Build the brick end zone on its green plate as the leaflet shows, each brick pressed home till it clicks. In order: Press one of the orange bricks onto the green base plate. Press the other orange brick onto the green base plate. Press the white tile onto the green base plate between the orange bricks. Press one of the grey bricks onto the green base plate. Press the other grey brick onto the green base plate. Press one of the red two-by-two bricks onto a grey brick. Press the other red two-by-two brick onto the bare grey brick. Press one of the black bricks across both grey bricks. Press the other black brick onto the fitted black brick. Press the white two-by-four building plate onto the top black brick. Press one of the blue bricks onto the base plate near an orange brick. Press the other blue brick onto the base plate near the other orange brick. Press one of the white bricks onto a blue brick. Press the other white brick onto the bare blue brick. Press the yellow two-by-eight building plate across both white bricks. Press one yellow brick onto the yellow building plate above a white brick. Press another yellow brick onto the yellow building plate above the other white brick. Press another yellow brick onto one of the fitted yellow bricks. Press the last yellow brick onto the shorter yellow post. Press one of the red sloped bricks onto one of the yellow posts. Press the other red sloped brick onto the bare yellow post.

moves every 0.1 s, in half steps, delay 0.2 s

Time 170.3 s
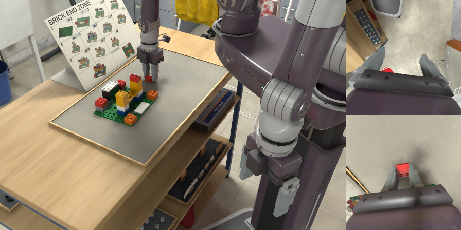C538 R481698562500600500582500443030e493575551 L547642368500600499549500413094e568523389

R478424444500566500500
R478428440500576498500
R480436446498578498500
R481440451498580500500
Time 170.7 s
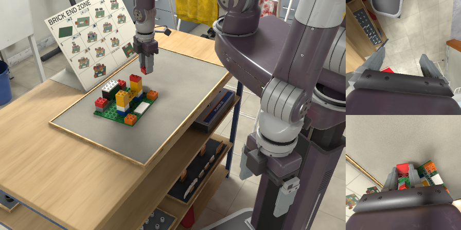C538 R477683552499600501555501416030e491561543 L547643368500600499549500413094e568523389

R481446453498580500500
R481460455498578500500
R483476457498578500500
R483490457500578500500
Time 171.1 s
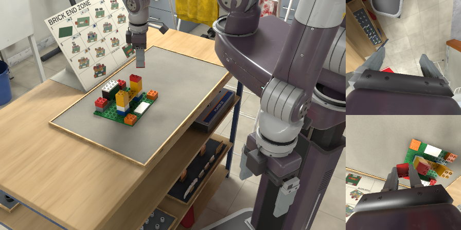C538 R473670542500600501498501400030e491548532 L547643368500600499549500413094e568523389

R483498457500578500500
R485502459498578500500
R485502459498578500500
R483500457500578500500
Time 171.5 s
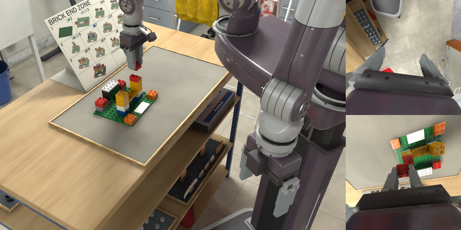C538 R469668532500600501442501419030e489545524 L547643368500600499549500413094e568523389

R483500455500578500500
R483502455500578502500
R481504453500578502500
R480510448500578500500
